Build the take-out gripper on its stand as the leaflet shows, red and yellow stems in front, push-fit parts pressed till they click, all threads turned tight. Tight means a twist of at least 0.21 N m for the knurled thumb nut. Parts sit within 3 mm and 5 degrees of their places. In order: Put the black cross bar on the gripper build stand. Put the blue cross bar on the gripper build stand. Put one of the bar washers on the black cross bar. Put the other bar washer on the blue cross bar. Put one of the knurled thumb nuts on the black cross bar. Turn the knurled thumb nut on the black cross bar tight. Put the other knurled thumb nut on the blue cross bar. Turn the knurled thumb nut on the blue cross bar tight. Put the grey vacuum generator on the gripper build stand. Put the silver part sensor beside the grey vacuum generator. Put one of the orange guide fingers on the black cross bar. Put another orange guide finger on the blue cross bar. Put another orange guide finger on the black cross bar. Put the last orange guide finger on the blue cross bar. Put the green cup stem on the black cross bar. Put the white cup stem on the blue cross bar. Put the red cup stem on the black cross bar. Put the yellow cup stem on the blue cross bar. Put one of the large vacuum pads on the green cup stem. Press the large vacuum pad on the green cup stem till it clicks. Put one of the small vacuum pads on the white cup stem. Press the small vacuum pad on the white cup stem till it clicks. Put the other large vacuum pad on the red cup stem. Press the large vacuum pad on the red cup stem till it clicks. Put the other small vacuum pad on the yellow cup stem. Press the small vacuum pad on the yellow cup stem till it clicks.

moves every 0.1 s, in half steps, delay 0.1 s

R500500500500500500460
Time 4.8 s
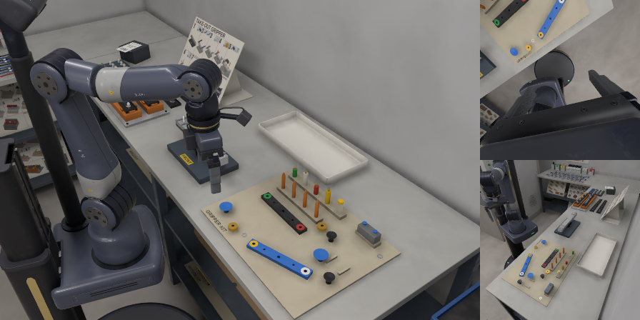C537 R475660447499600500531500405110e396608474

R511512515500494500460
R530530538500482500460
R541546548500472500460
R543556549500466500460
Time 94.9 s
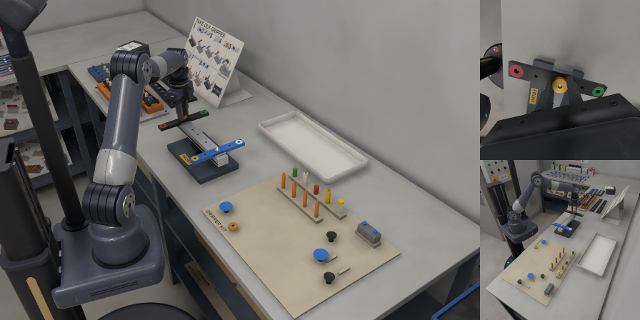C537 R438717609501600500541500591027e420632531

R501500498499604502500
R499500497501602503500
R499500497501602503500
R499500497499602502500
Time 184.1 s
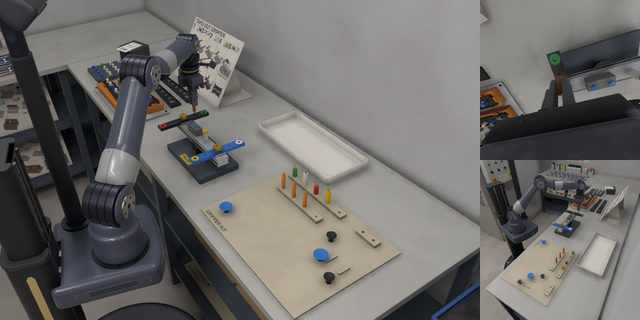C537 R448707615501600500554499416011e424637535

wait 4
R501496496
hold
hold
hold
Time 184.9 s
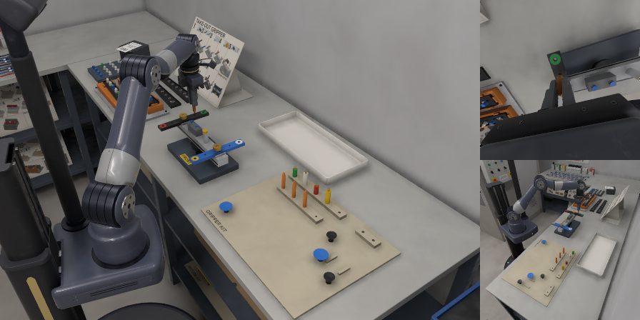C537 R448707615501600500554500416011e424637535

R499502497
R501506498
R501510498
R501510498
R501510498
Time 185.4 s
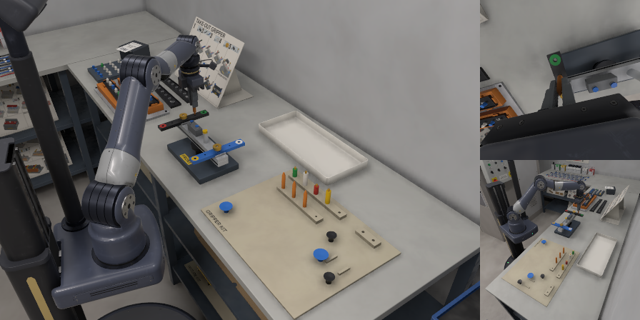C537 R448708615501600500554500416011e424637535

R499510497
R499510497
R499508497
R499508497
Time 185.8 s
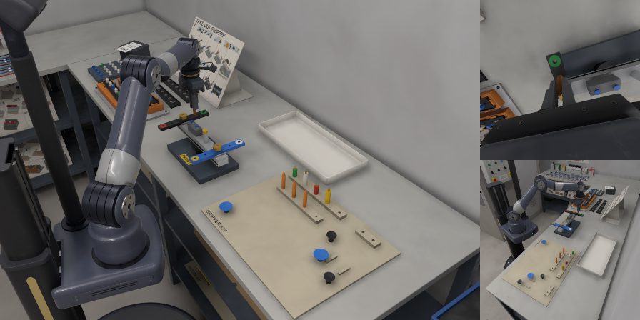C537 R448711615501600500554500416011e425638536

R499512497
R501516498
R501522498
R501498498500500500500
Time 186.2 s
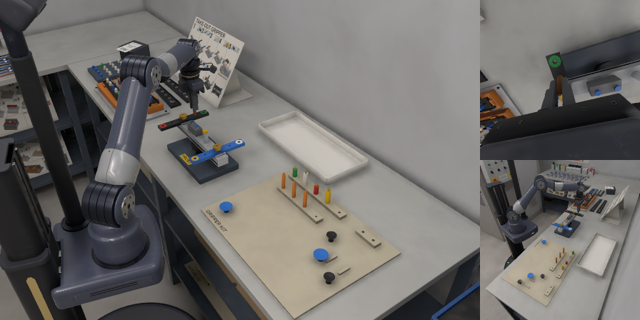C537 R448711615501600500554500416011e425638536

hold
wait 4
R499496497
R499494497
hold
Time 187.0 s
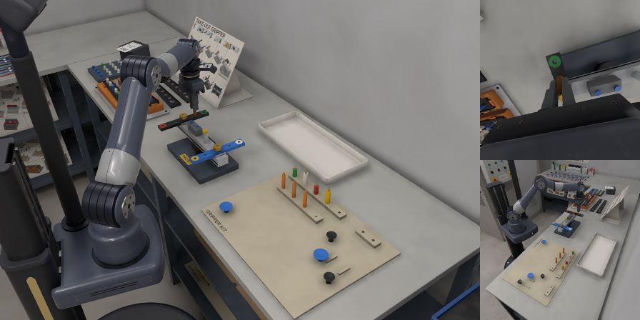C537 R448711615501600500554500416011e425638536

hold
R499498497
hold
hold
hold
R499498497500500500515
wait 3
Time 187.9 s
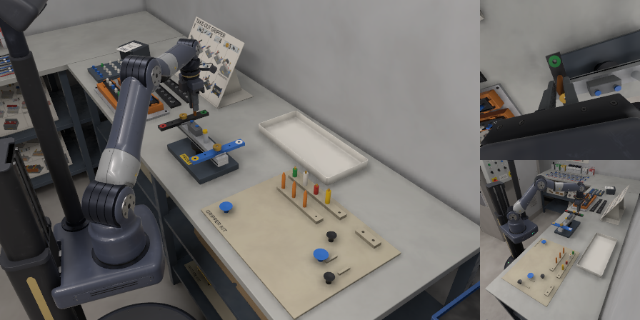C537 R448711615501600500554499416018e425638536

R501490498
R501472498
R499458497
R499454497
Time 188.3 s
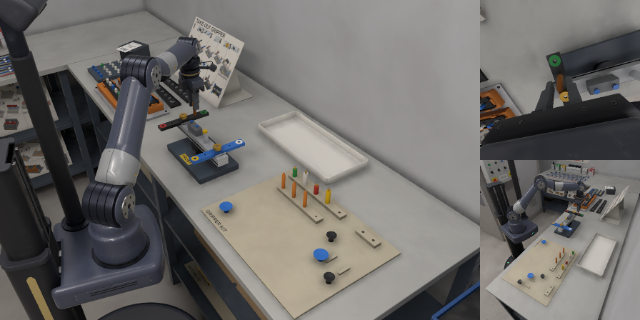C537 R448709615501600500554499416026e424637535

R506452491
R520448476
R539450455
R558472435
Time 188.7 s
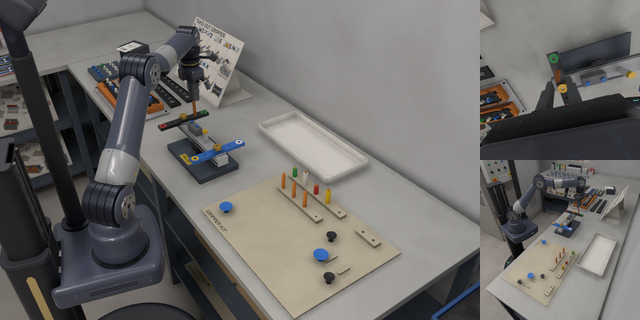C537 R450698613501600500554500416026e425635533

R567494423
R571508418
R571516418
R570520420
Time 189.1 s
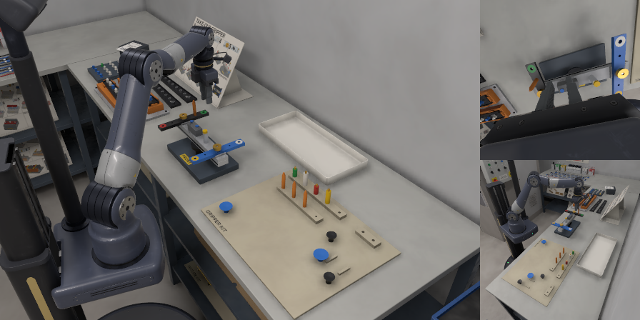C537 R464696598501600500554500416026e429627522

R569520422
R570522420
R569520422
R569522422
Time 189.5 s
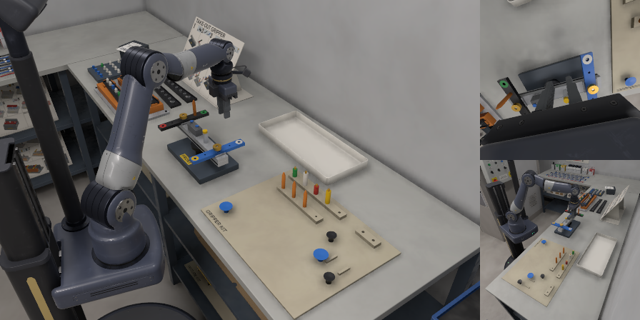C537 R478700583500600500554500416026e434623513

R570522420
R571522418
R570520420
R567522421
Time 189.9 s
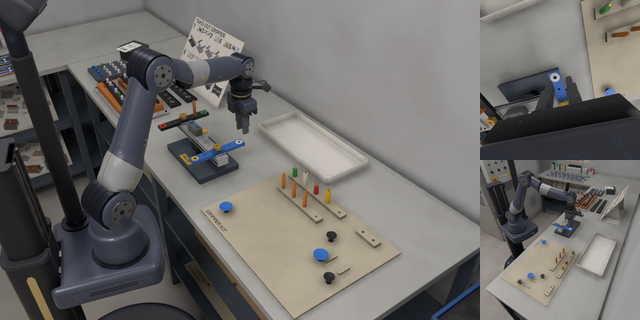C537 R495706563500600500554500416026e440622506

R571522418
R570522420
R569522422
R569524422
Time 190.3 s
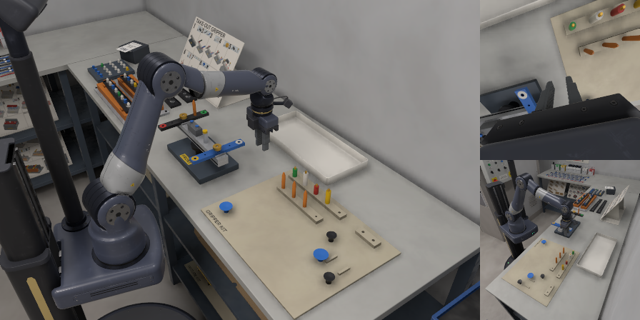C537 R509710548500600500555500416026e447623500

R567524421
R564526424
R557528432
R546530447
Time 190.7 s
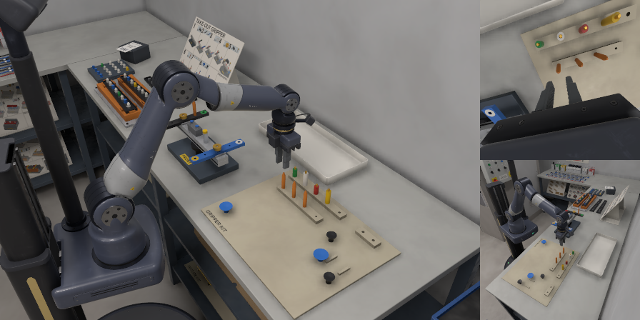C537 R526717530500600500555500416026e456627495

R531526465
R513512484
hold
hold
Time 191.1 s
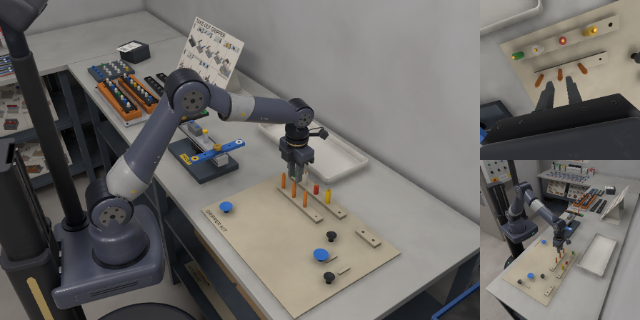C537 R533722522500600500555500416026e462631493

hold
hold
R496498499
R496498500
hold
